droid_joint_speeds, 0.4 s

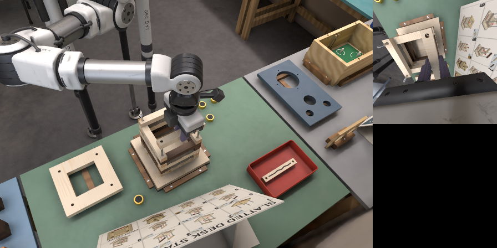R joints 62 102 -81 117 -75 92 -33, 663 -13 220, 0 0 -100, 100 -1 0, 19. Torso joints 660. Base. Camera 980 -242 841, -45 34 -83, 53 84 6

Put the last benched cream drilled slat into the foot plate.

[0.00, -0.02, -0.03, 0.01, -0.03, -0.02, 0.00, 1.00, 0.000, 0.000, 0.000, 0.000]
